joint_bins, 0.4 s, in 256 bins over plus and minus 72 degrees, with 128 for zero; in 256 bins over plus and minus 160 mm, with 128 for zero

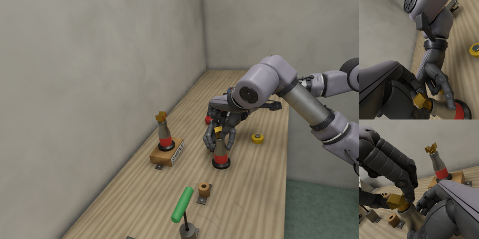R joints 55 -21 33 52 -55 -1, 662 178 67, -30 84 -45, 94 34 0, 33, tips 15 21 124, 22 68 125, 5 70 125, -11 40 62, -27 38 56. L joints 39 -7 94 14 -91 -49, 656 178 130, 32 14 -94, -62 78 -10, 25, tips 14 -25 124, 22 -65 126, 5 -66 125, -12 -43 56, -28 -40 51. Torso joints 521. Base. Camera 416 735 522, 49 -72 -49, -86 -50 -13

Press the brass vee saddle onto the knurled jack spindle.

127 128 130 127 127 129 48 128 130 127 128 128 128 128 127 127 128 128 126 128 129 126 126 128 128 128 130 127 27 127 128 129 128 128 128 128 128 128 128 128 128 128 128 128 128 128 128 128
